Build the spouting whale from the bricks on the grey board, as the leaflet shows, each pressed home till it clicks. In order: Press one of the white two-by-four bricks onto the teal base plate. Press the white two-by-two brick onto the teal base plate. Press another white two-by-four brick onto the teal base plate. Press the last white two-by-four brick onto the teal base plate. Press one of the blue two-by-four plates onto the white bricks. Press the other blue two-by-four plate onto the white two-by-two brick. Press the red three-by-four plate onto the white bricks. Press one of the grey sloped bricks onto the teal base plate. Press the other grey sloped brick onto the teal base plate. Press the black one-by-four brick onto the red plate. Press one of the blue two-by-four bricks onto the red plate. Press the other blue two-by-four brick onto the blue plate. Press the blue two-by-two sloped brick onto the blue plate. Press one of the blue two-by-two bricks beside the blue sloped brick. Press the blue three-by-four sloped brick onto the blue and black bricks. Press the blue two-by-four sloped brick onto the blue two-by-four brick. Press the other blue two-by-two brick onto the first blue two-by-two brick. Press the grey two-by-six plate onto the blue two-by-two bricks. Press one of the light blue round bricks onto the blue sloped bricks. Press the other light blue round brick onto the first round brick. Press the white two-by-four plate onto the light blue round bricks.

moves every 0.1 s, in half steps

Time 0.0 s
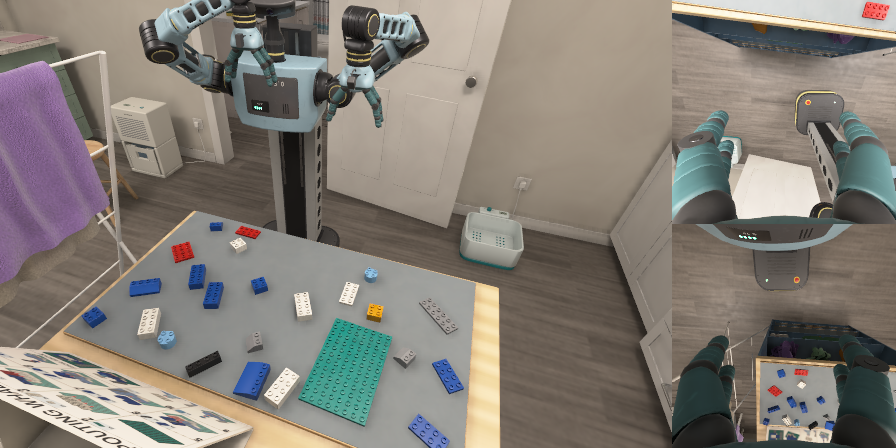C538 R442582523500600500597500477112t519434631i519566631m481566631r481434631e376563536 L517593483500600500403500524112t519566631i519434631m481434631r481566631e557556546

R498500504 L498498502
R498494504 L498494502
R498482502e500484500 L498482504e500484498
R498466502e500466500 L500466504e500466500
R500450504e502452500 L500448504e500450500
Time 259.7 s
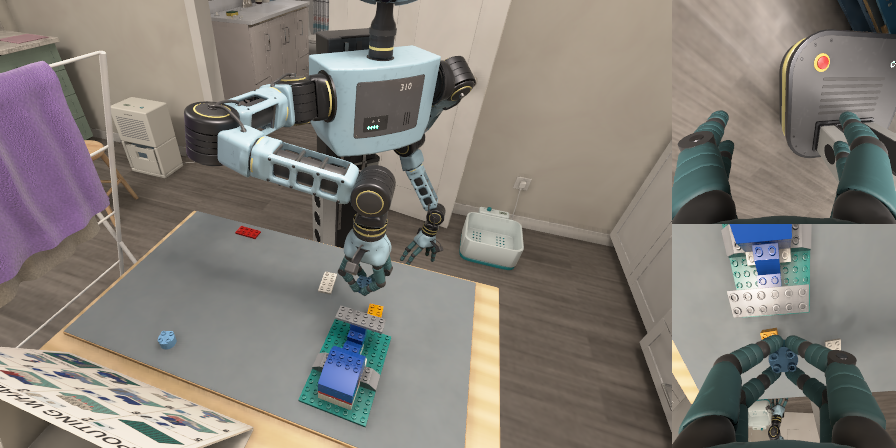C538 R519635373500600501408500540002t520492630i519509630m481509629r481489630e449569402 L593756520484598493411483457112t519566631i519434631m481434631r481566631e567636541

R461478356498492500500
R462484362498492500500
R466496377
R472510397496496501500
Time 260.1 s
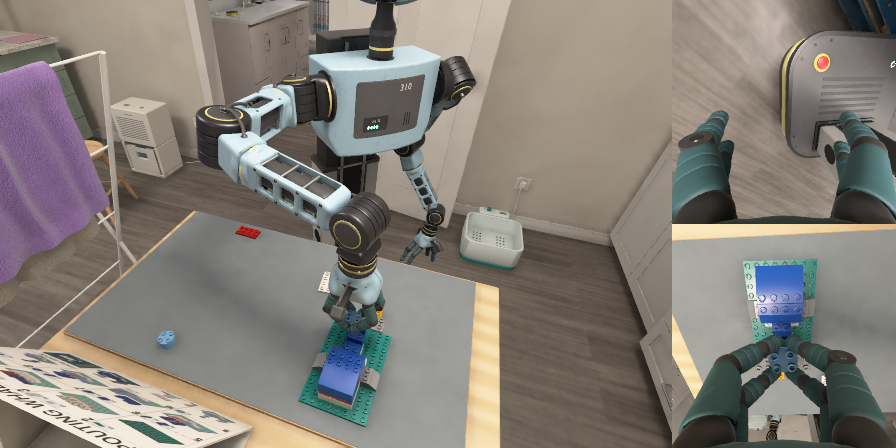C538 R513632348501600502407500536002t520492630i519509630m481509629r481489630e456570399 L593756520484598493411483457112t519566631i519434631m481434631r481566631e567636541

R481530430
R489542459496498502500
R496542482
R499532496
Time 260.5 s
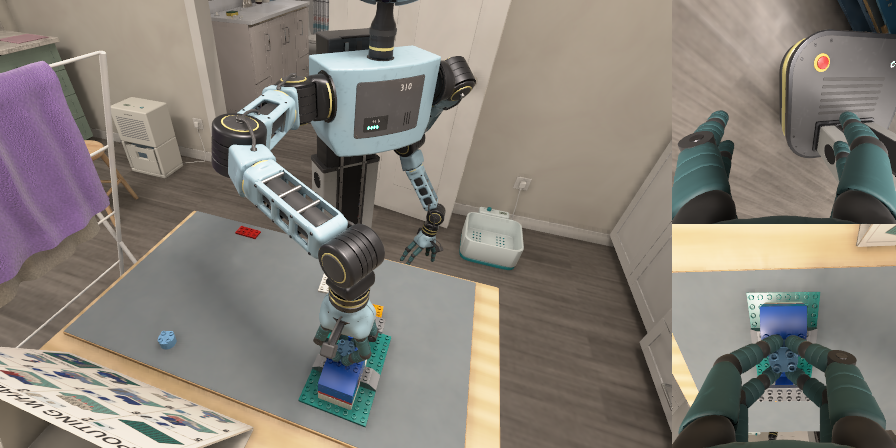C538 R510638339500600501406500534002t520492630i519509630m481509629r481489630e462573397 L593756520484598493411483457112t519566631i519434631m481434631r481566631e567636541

R500520502
hold
hold
R500500502
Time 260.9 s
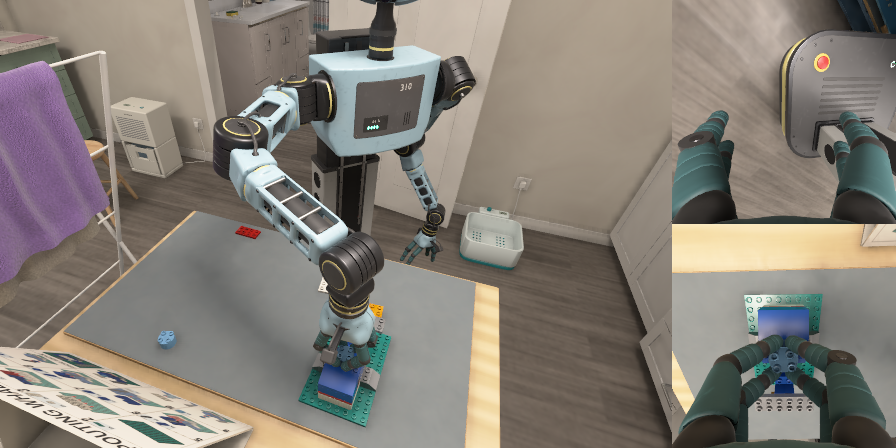C538 R510641338500600500406500534002t520492630i519509630m481509629r481489630e462574397 L592756520484598493411483457112t519566631i519434631m481434631r481566631e567636541

R500500502
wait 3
R501498504500508500500
R501500504500516500500e500492502
R501500504500520500500
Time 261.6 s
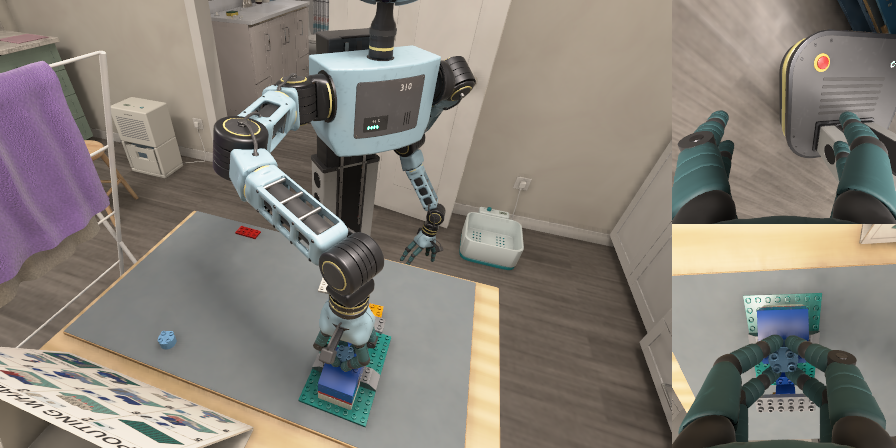C538 R510641339500600501407500538002t520492630i519509630m481509629r481489630e462573397 L593756520484598493411483457112t519566631i519434631m481434631r481566631e567636541

R500500502500518500500
R500498502500514500500
R500498502500510500500
hold
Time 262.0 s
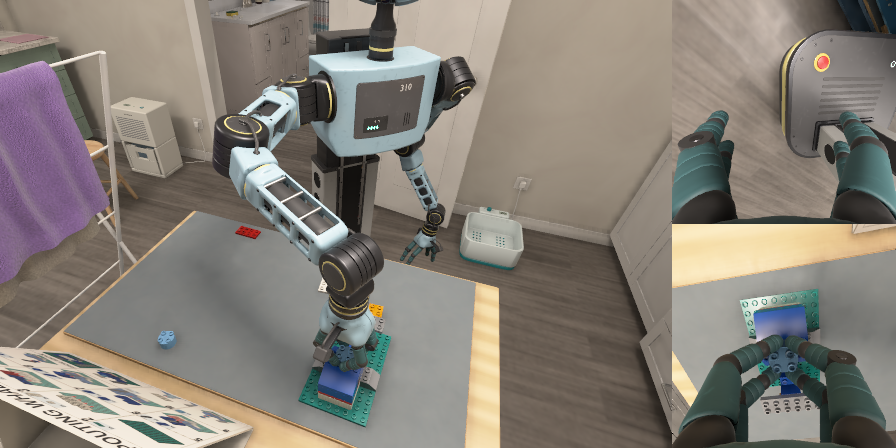C538 R510641339500600501411500546002t520492630i519509630m481509629r481489630e462573397 L592756520484598493411483457112t519566631i519434631m481434631r481566631e567636542

hold
hold
R501500504498504500500
R502502504498506498500
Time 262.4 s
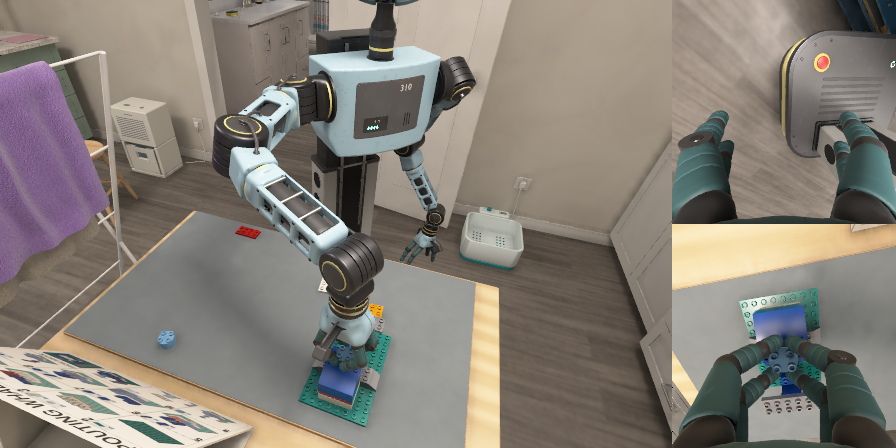C538 R510641339500600500412500548002t520492630i519509630m481509629r481489630e462573397 L592756520484598493411483457112t519566631i519434631m481434631r481566631e567636541

R502502504
R501502504
R501504504
R500504502
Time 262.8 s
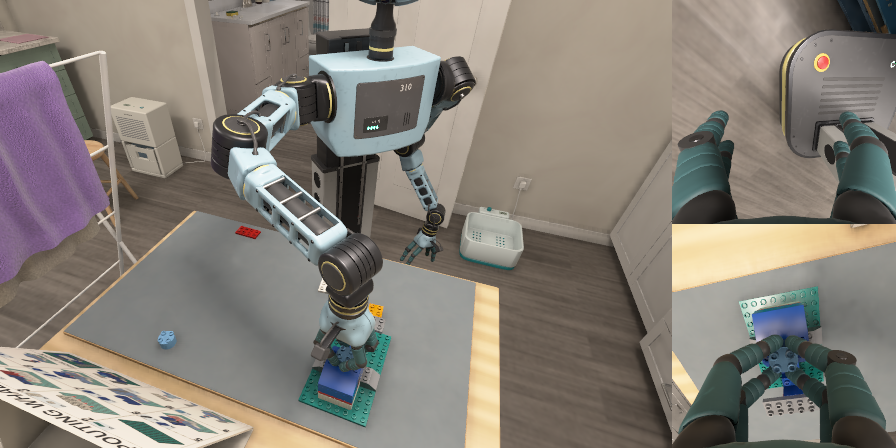C538 R510642339501600500413501550002t520492630i519509630m481509629r481489630e461573397 L592756520484598493411483457112t519566631i519434631m481434631r481566631e567636541

R500506502
R500506502
R500512502
R500516502
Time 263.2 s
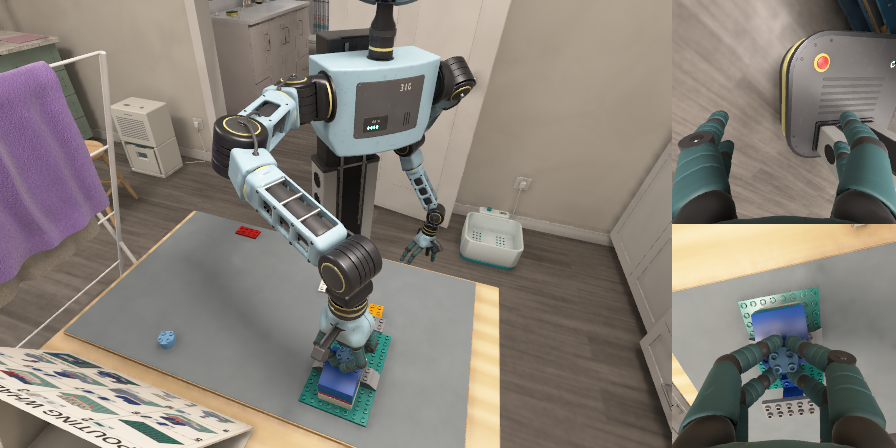C538 R510643339501600500413501549001t520492630i519509630m481509629r481490630e461573397 L593756520484598493411483457112t519566631i519434631m481434631r481566631e567636541

R500518502
R500516502
hold
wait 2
R500506502t499510495i500482491m500484492r500518491
